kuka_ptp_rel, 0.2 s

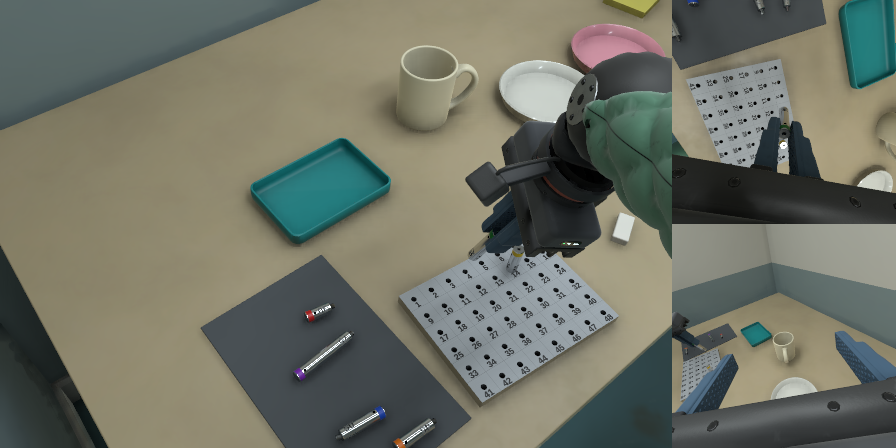R joints 68 49 -41 128 -113 57 22, 705 -95 328, 64 71 -29, 76 -64 9, 110. L joints -21 125 22 128 -82 56 104, 639 360 132, 32 -1 -95, 72 -65 24, 12. Torso joints 469. Camera 497 758 627, 42 -46 -78, -73 -68 1

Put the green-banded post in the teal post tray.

L: PTP_REL {A1 -0.19, A2 -0.10, A3 -0.07, A4 0.10, A5 -6.94, A6 -3.46, A7 -1.04}
L: GRIP(0.0)
